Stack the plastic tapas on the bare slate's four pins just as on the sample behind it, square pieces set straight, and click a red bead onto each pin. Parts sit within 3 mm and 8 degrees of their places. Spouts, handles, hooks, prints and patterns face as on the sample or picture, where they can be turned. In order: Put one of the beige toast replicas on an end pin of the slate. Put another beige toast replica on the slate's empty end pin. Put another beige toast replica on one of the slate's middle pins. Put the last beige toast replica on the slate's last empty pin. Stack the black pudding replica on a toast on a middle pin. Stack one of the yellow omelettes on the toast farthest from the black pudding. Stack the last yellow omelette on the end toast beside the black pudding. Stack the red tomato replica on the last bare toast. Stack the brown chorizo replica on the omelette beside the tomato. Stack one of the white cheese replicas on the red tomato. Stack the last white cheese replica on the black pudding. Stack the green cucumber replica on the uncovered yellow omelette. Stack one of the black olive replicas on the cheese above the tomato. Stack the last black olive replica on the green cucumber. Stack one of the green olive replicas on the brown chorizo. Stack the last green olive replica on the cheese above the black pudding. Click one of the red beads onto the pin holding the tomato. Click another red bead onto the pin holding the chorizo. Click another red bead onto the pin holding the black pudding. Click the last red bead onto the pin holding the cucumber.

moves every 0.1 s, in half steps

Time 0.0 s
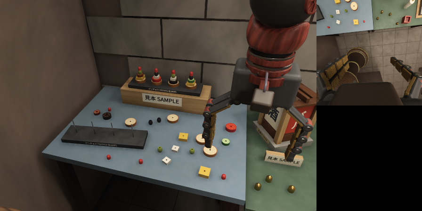C535 R538583330500600499593500464132e475440291

R497496499
B502500500
B507500500
B515500500
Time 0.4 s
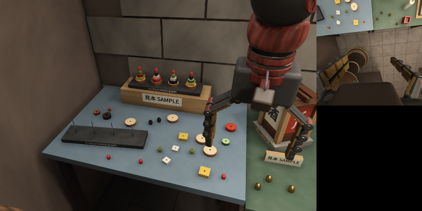C535 R539583331500600500593500464132e476440293

B522500500
B529500500
B534500500
B537500500
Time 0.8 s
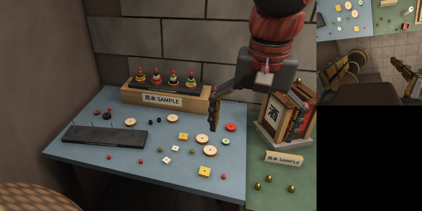C535 R544584343499600499593500464132e480440303

B539500500
B539500500
B538500500
B535500500
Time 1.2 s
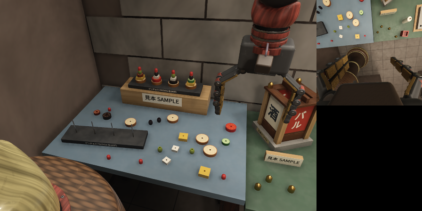C535 R549584358499600499593500464132e486440318

B530500500
B524500500
B517500500
B510500500
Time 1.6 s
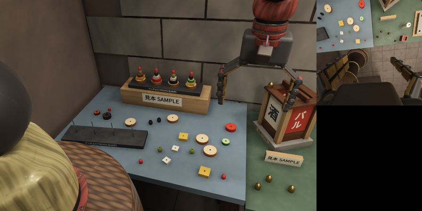C535 R553584366499600499593500464132e489440327

hold
hold
hold
hold
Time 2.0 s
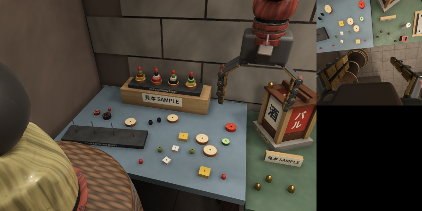C535 R553583366499600500593500464132e489440328

hold
hold
hold
hold
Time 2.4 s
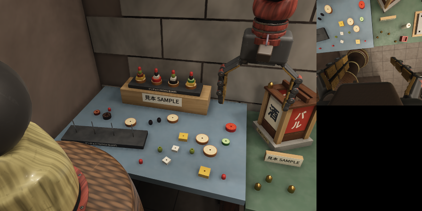C535 R553583366499600499593500464132e490440328

hold
R494508507502500499460
R492522520501500497460
R488548537499498498460
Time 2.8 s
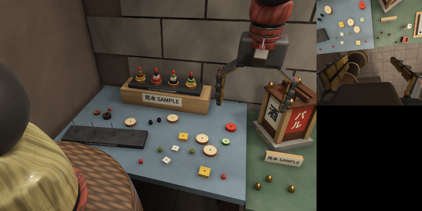C535 R552587369500600500593500464132e491441330

R485568551500496500500
R480586561502496499500
R480590565502496499460
R480592565502496499460
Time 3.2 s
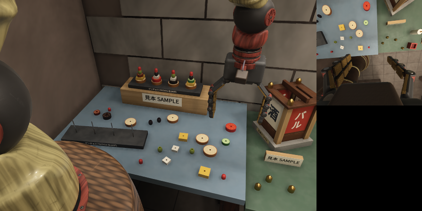C535 R549605382500600499594500466112e498451341

R479592563502496499460
R479594563504496499465
R479594563504496499500
R480596561502496499500
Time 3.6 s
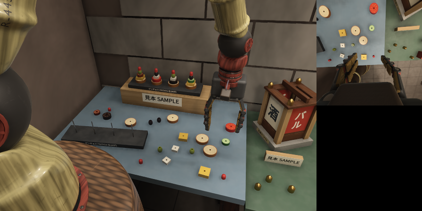C535 R545625395500600499595500469075e504465355

R481596558502496499500
R482594556502496499500
R484588549504496499500
R488576537504496499500
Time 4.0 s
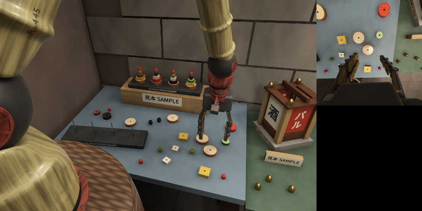C535 R542645406500600499596500472073e507482367

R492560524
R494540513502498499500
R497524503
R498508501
